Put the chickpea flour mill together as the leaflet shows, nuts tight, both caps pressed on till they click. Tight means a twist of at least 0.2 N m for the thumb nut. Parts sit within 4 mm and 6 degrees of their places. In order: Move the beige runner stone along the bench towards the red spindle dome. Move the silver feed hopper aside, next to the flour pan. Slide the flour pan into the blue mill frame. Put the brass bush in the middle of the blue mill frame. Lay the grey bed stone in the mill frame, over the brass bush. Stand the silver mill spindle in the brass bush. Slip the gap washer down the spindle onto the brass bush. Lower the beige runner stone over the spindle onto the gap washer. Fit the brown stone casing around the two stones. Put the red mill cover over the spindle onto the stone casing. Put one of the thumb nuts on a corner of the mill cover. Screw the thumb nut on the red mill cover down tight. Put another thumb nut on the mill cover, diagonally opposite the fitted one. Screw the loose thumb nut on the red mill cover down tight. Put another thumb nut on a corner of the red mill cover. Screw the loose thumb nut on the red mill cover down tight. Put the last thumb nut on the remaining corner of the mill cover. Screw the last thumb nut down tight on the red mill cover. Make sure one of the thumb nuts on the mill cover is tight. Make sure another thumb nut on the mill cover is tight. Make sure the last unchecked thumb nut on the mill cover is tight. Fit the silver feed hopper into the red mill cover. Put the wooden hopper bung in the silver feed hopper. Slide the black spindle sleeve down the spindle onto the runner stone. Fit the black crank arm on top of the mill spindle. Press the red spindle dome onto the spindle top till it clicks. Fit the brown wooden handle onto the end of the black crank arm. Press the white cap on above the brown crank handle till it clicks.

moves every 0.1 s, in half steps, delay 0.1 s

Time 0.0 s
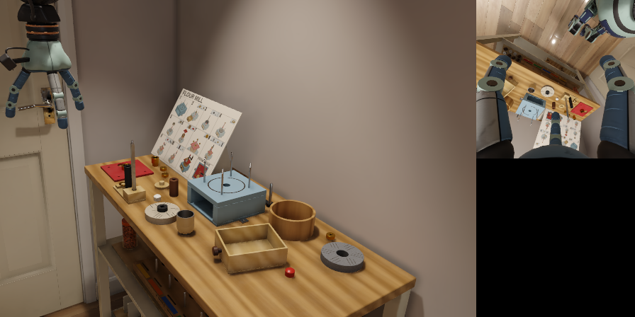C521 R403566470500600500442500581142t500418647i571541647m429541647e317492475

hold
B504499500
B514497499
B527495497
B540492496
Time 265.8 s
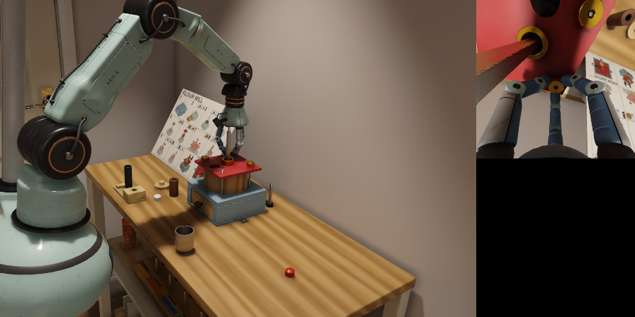C521 R501620572500600500457500590019t500483647i515509646m484509647e448517517

R499500502500508500500t500511495i489493494m513493493
R499500502500550500500t500512495i488493494m514492493
R499500502500594500500t500511495
R499500502500614500500t500512494i486494493m515490491
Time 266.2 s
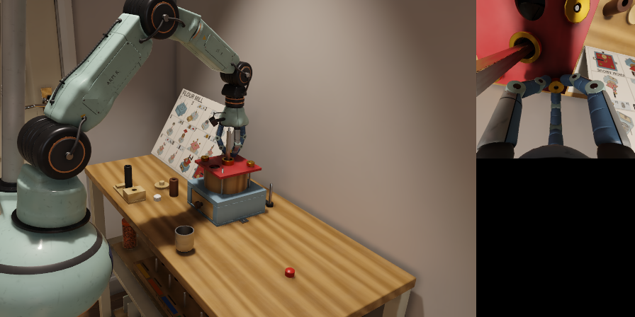C521 R501620572500600500482500598019t500483647i516508646m485510647e448517517

R500500500500618500500t500514494i484493492m516489491
R502500501500620500500t500515493i483493491m517488490
R502500501500620500500t500514493
R502500501500620500500i483494491m516488490
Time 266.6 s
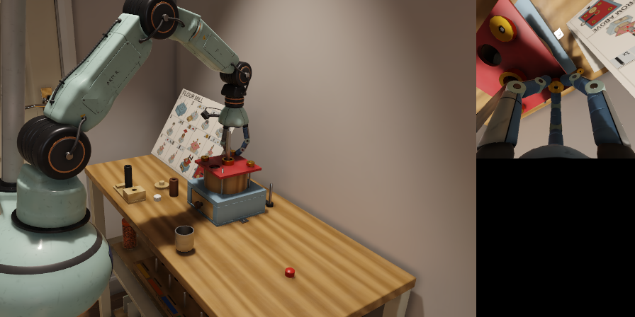C521 R501620572500600500565500576019t500483647i516508646m485509647e448517517

R502500501500620500500
R502500501500620500500
R503500500500620500500
R501500498500618500500
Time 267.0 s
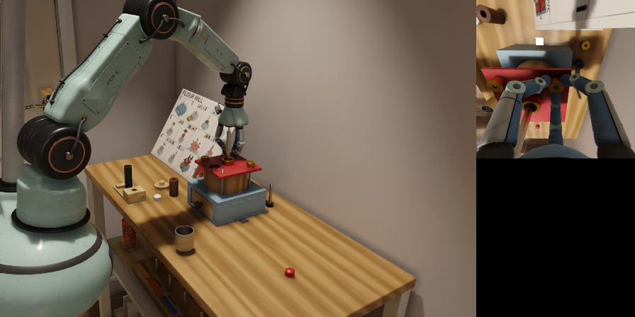C521 R501620572500600500600500497019t500483647i516508646m485509647e448518517

R501500498501620498500
R501500498501618498500
R501498498500620500500
R501500498500620500500
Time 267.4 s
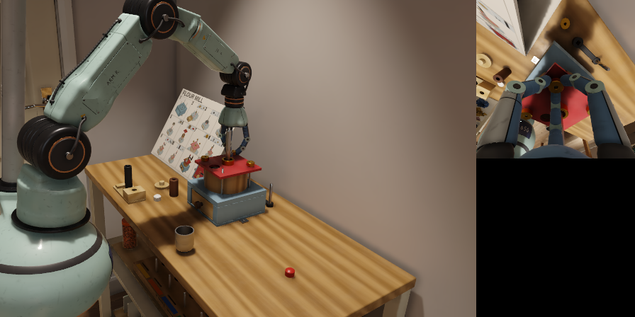C521 R501620572500600500560500420019t500483647i516508646m485509647e448517517

R501500498500618500500t500511495i487496494m512491493
R500498497500620500500t500504498i496499498m504497498
R500500497500604500500t500499500i501500500m499501500
R500500497500520500500t500497500i503502500m498502500
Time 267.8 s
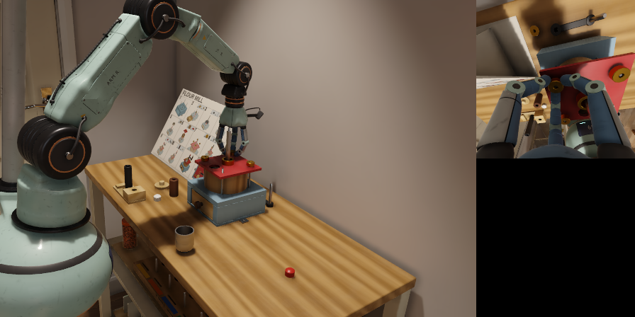C521 R501620572500600500486500401020t500482647i516508646m484509647e448517517

R500500500500432500500t500496500i504503500m496502500
R500500500500388500500t500494499i505504500m495503500
R500500500500380500500i503502500
R500500500500380500500t500498500m498501500
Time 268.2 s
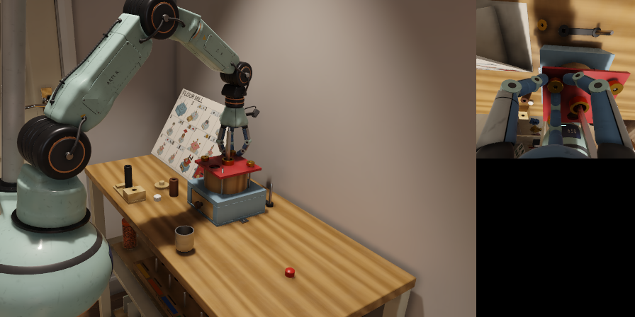C521 R501620572500600500524500403031t500476647i521511646m480512647e448517517

R500500500500380500500i500501500
R500500500500380500500
R500500500500382500500
R500500500500380500500
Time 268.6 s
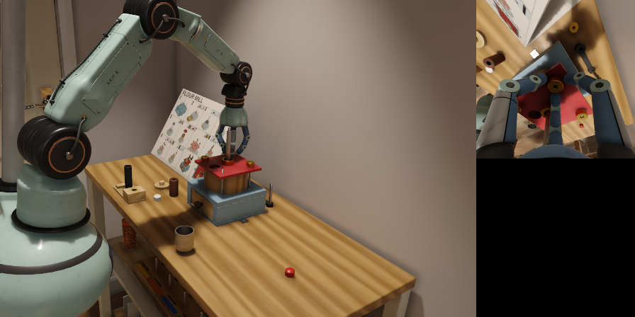C521 R501620572500600500591500459033t500475647i521512646m478512647e448517517

R500500500500382500500
R500500500500382500500
R500500500500382500500
R500500500500380500500
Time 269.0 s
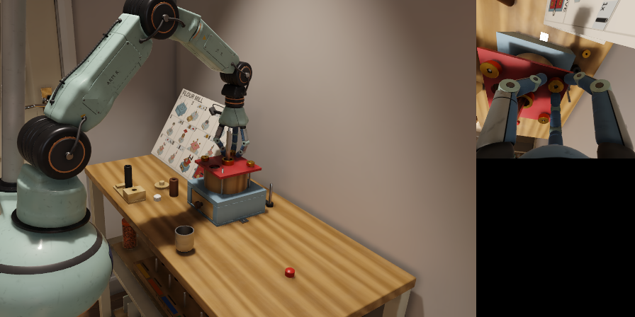C521 R501620572500600500590500544033t500475647i521512646m478512647e448517517

R500500500500380500500t500506500i496497501m506497500
R500500500500380500500i491495501m509495500
R500500500500380500500t500506500i491495500m505497500
R500500500500380500500t500506499i494497499m505497499
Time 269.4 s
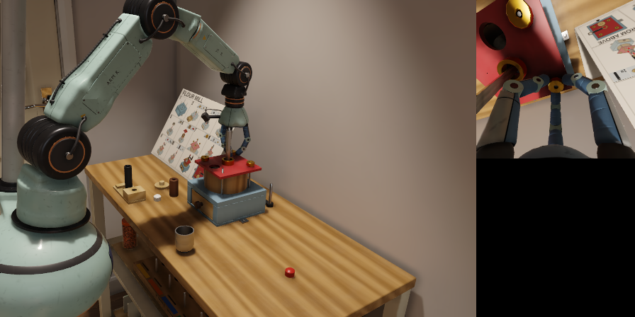C521 R501620572500600500520500598023t500480647i517510648m484509647e448517517

R500500500500390500500t500504498i495496497m506498497
R500500500500432500500t500508495i490492493m513495493
R500500500500474500500t500513493i484488489m519492489
hold
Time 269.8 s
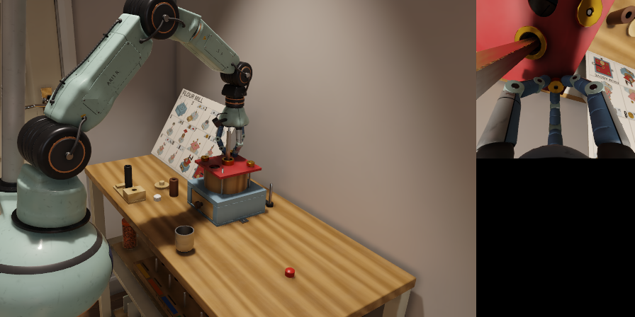C521 R501621572500600500458500591019t500482646i515510647m484508647e448517517

Rt500508497i489491494m513496494
hold
hold
R498498499500550500500
R498498499500600500500
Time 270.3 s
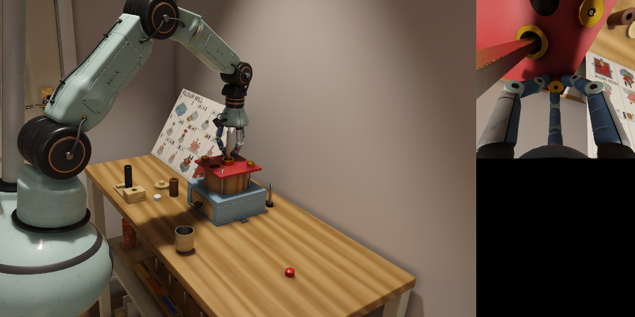C521 R502621572500600500462500592019t500482646i515509647m485508646e448517517

R498498499500616500500t500509496i487491493m514495494
R500498500500618500500t500511495i485491491m515493492
R499498502500620500500t500512494i483490490m516492491
R499498502500620500500t500513494i482490490
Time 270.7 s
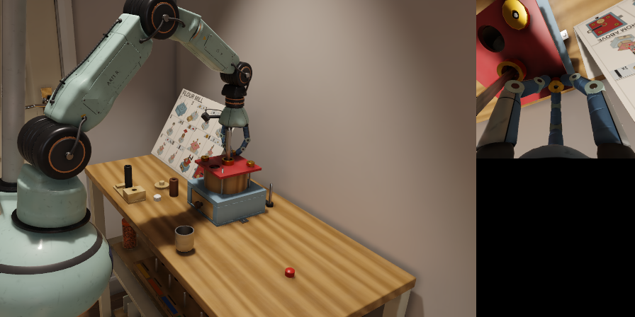C521 R502621572500600500546500589019t500482646i516508647m486509646e448517517

R500498500500618500500
R500498500500620500500i482491490m516492491
R499498502500620500500
R500498500500620500500
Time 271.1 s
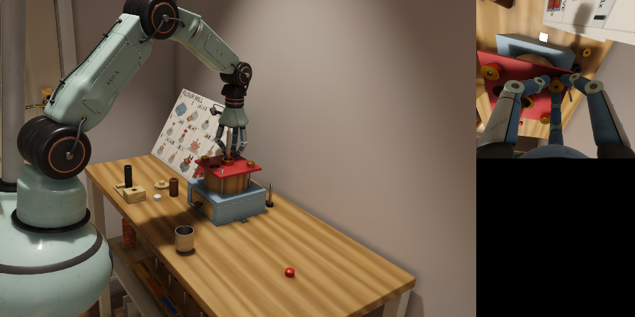C521 R501621572500600500598500519019t500482646i516508647m486509646e448517517

R500498500500618500500
R502498501501620498500
R502498501501620498500
R502498501500620500500
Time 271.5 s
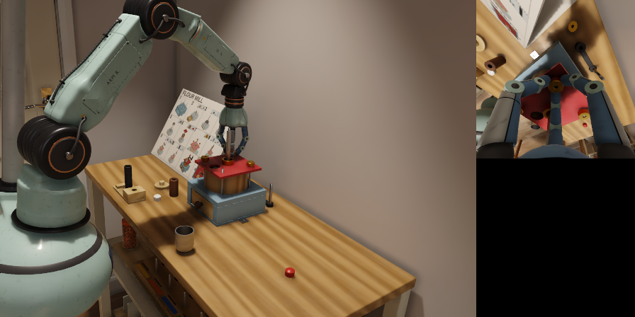C521 R501621572500600500576500435019t500482646i516508647m485509646e448517517

R502498501500618500500
R501498498500618500500t500510496i486493493m512494494
R501498498500620500500t500503499i495497498m504498498
R501498498500604500500t500499500i501500500m499501500
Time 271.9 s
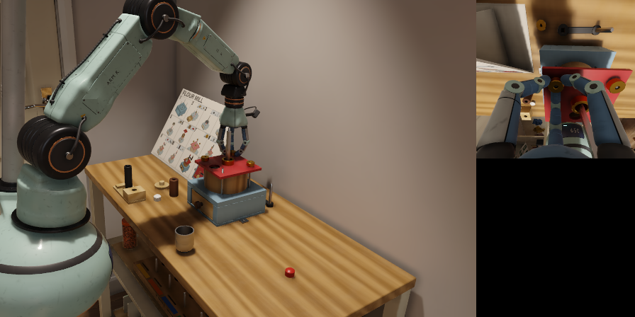C521 R501621572500600500498500400019t500482647i516509647m485508646e448517517

R501500498500520500500t500497500i503502500m498502500
R501500498500432500500t500495500i504503500m496502500
R500500500500390500500t500495499i505503499m495503499
R500500500500380500500t500497500i503502500
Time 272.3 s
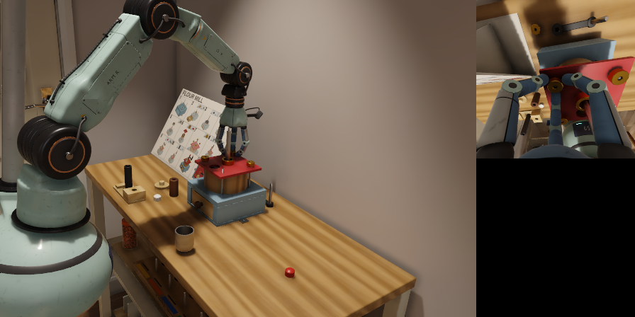C521 R501621572500600500491500400026t500478647i519510647m482510647e448517517

R500500500500380500500m498501500
R500500500500382500500
R500500500500382500500
R500500500500380500500
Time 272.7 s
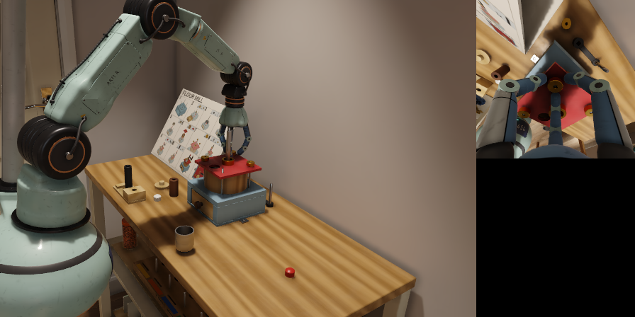C521 R501620572500600500572500431033t500475647i522512647m479512646e448517517

R500500500500380500500
R500500500500380500500
R500500500500382500500
R500500500500382500500
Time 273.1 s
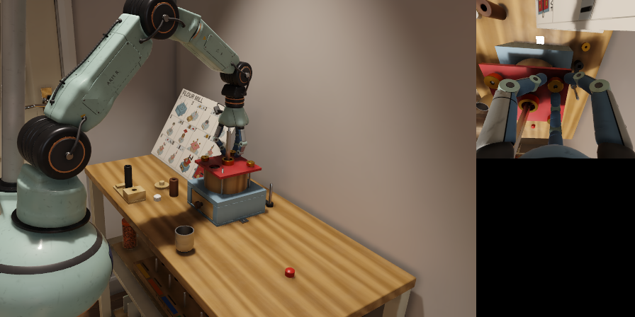C521 R501620572500600500597500525033t500475647i522512647m479512647e448517517

R500500500500382500500
R500500500500380500500t500506500i495497500m505497500
R500500500500382500500t500511500m509495500
R500500500500380500500t500506500i494497500m504498500
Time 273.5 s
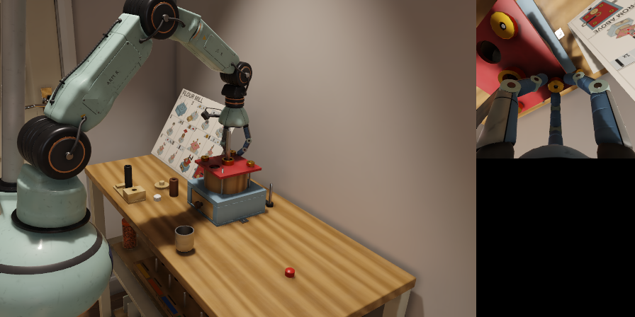C521 R501621572500600500542500591028t500479647i520511647m481511647e448517517

R500500500500380500500t500500499i494497500m505497500
R499500502500388500500t500504498i496498498m505499498
R499500502500430500500t500510496i491493494m512496494
R500502500500476500500t500514495i485491491m517492491
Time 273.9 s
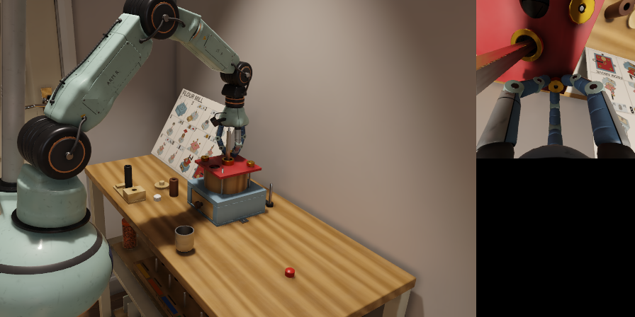C521 R501620572500600500462500592021t500482647i516510647m483508647e448517517

Rt500515493i483490490m518492490
Rt500512495i485491492m515493492
R497500500500508500500t500510495i486491493m514494493
R497500500500550500500t500512495i485491492m516493492
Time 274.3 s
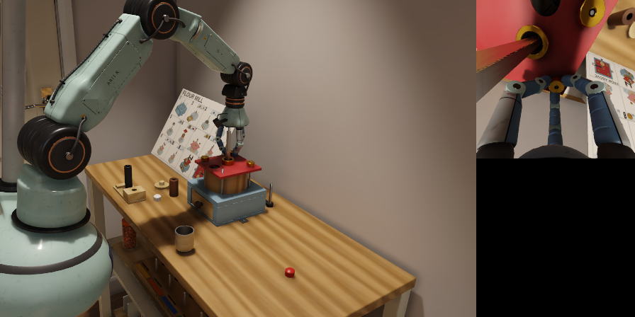C521 R502621572500600500458500591019t500484646i516510647m484507646e449518517

R497500500500594500500t500513494i483490491m517492491
R499500502500616500500
R499500502500620500500
R499500502500620500500
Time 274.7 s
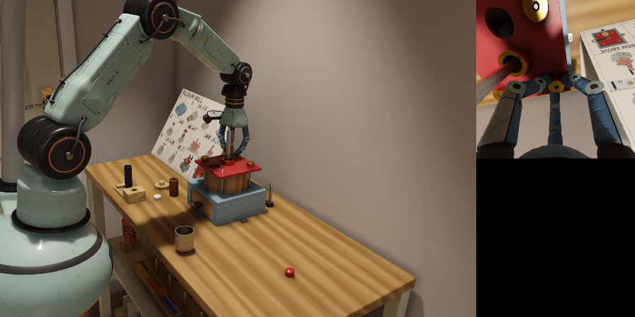C521 R502621572500600500525500597018t500484646i516509647m485507646e448517517

R499500502502622501500
R499500502502620501500
R500500503500620500500
R500500503500620500500
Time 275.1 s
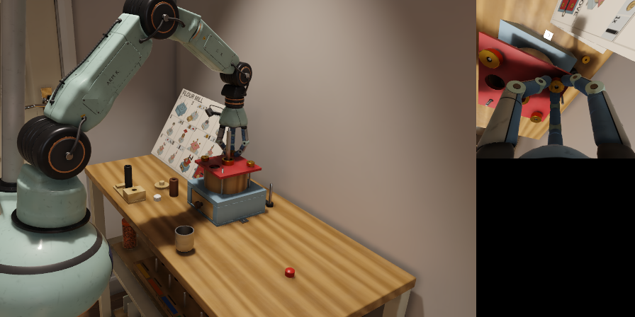C521 R501621572500600500591500541018t500484646i516510647m485508646e448517517

R502500501500618500500
R502500501500620500500
R502500501500620500500
R502500501500620500500
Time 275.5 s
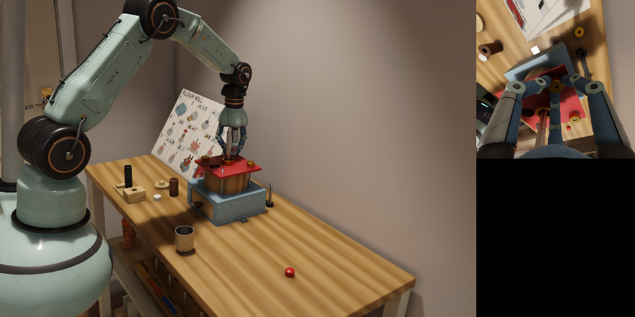C521 R501621572500600500589500454018t500484646i516509647m484507646e448517517

R503500500500620500500
R503500500500618500500t500514493i483492491m517493491
R503500500500620500500t500511495i487494494m513495494
R501500498500620500500t500504498i495498498m505498498
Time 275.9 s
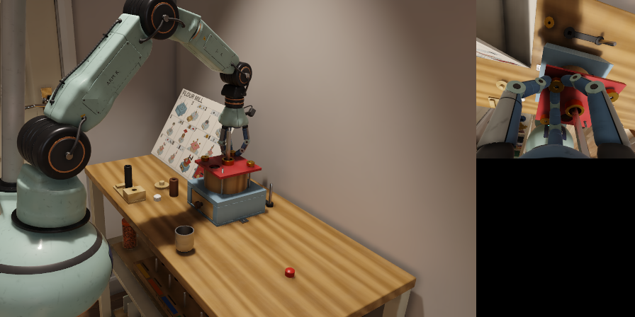C521 R501621573500600500520500402018t500484646i516510647m484508646e448518517

R501500498500604500500t500499500i501500500m499500500
R501500498498520499500t500497500i503501500m497501500
R501500498498430499500t500495500i504502500m496502500
R501500498500390500500t500493500i505503500m496504500
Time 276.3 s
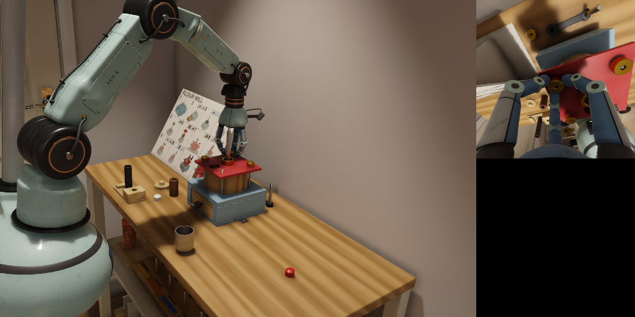C521 R501621572500600500473500404023t500481647i517510647m482508647e448517517

R501500498500382500500t500495500i503502500m497504500
R500500500500382500500m499502500
R499500502500380500500
R500500500500380500500
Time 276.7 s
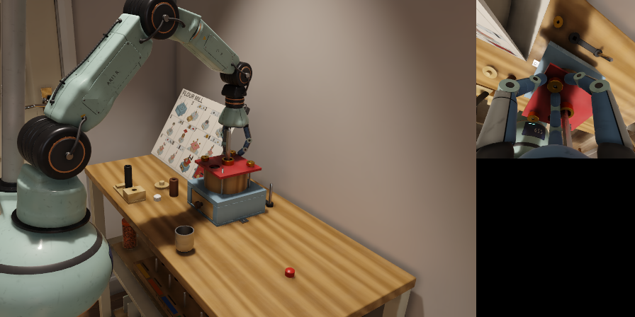C521 R502621572500600500564500423033t500475647i521513647m479512647e448517517

R500500500500380500500
R500500500500380500500
R500500500500382500500
R500500500500382500500
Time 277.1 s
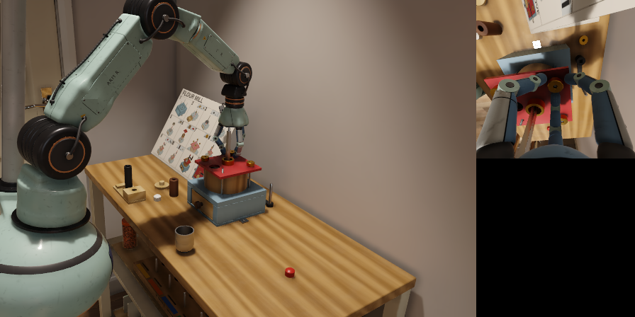C521 R501621572500600500600500502033t500475647i521513647m479512647e448517517

R500500500500380500500
R500500500500382500500i500499500
R500500500500382500500t500506500i495497500m505498500
R500500500500382500500t500511500
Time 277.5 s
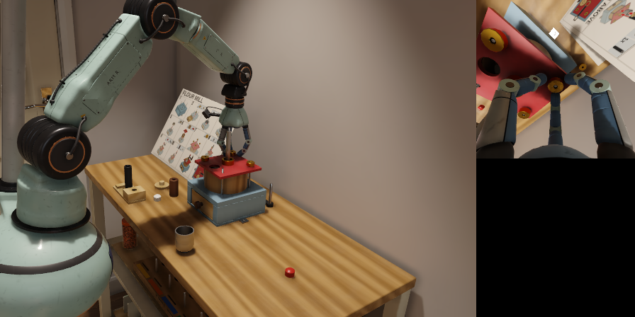C521 R501621572500600500561500579033t500475647i521512647m479512647e448517517

R500500500500382500500t500505500i495497500m505497500
R500500500500382500500t500503500i495497500m505497500
R500500500500388500500t500502499i498499499m501499499
R500500500500428500500t500508497i493495496m507497497
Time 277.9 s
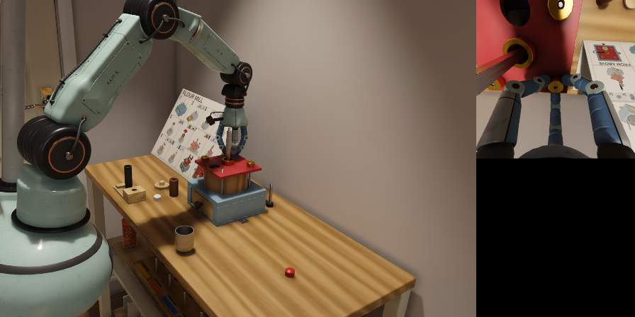C521 R501621572500600500477500597022t500481647i517510648m483509648e448517517

Rt500513495i487492493m513494493
Rt500515493i484489490m517491490
R500500500501500498500
hold
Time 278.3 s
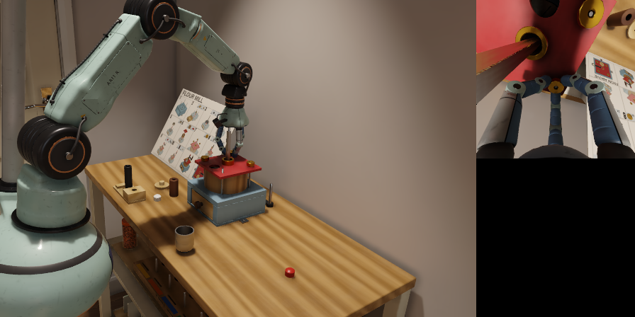C521 R501621572499600500458500591019t500483647i515509647m484509647e449518517

Ri484491491
R500498503500508500500t500510495i489493494m512493494
R500498503500550500500m511493494
R502500501500594500500m512493494
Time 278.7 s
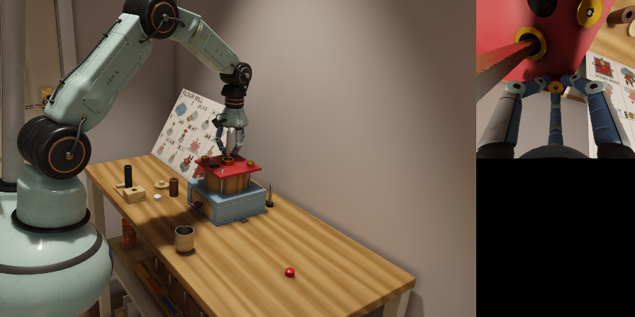C521 R501621572500600500464500593019t500483647i516508646m485509646e448517517

R500500500500616500500t500512495i486494493m513491493
R500498500500620500500t500513494i484493492m514490492
R500498500500620500500t500514493i483493491m515489491
R502500501502618501500
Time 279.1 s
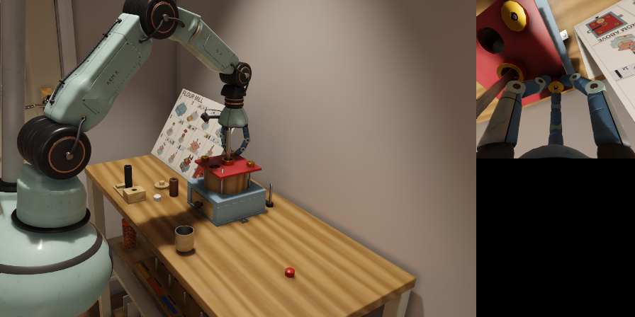C521 R501621572500600500537500593019t500483647i516508646m485510646e448517517

R502498501502620501500
R502498501500620500500
R502500501500618500500
R501498498500620500500
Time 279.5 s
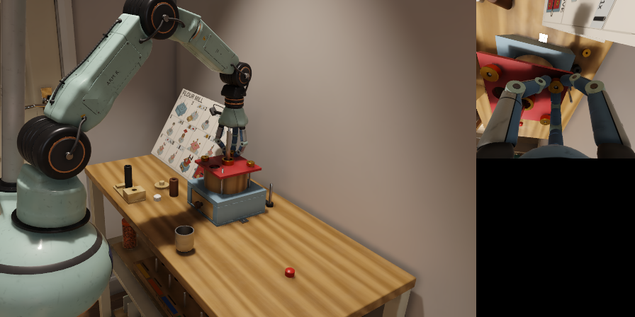C521 R501621572500600500598500519019t500483647i516508646m485509646e448518517

R501498498500618500500
R501498498500620500500
R501498498500620500500
R501498498500620500500
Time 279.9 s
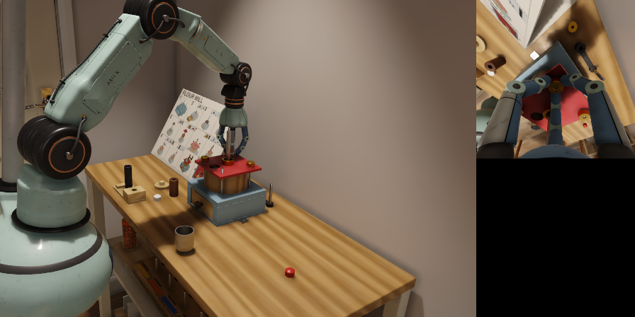C521 R501621573500600500576500435019t500483647i516508646m485509646e448518517

R501498498500618500500
R500498497500618500500t500510495i487495494m511491494
R500498497500620500500t500504498i496498498m504497498
R500498497500602500500t500499500i501500500m499501500
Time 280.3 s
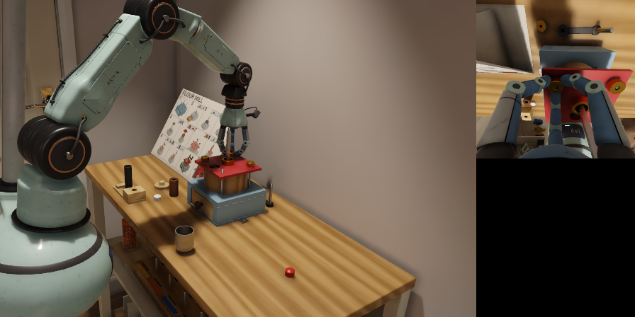C521 R501621572500600500509500400019t500483647i516508646m484509646e449518517

R498498499500518500500t500497500i503502500m498502500
R500500500500432500500t500496500i504503500m496503500
R500500500500390500500t500494499i505504500m495503500
R500500500500380500500i503502500m497502500
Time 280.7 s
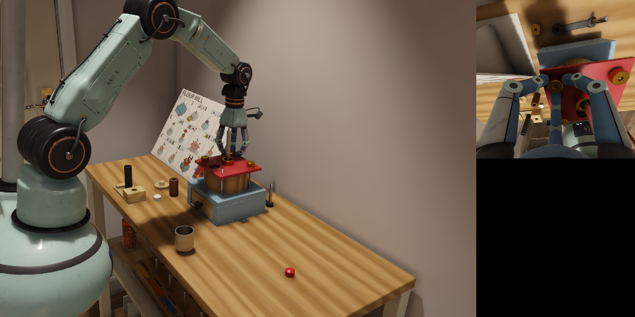C521 R501621572500600500502500400027t500478647i519510646m481511647e448517517

R500500500500380500500t500498500
R500500500500380500500
R500500500500382500500
R500500500500380500500
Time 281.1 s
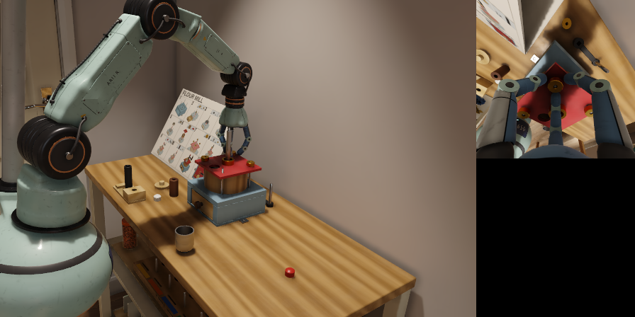C521 R501621572500600500580500439033t500475647i521512646m479513647e449518517

R500500500500380500500
R500500500500380500500
R500500500500382500500
R500500500500382500500
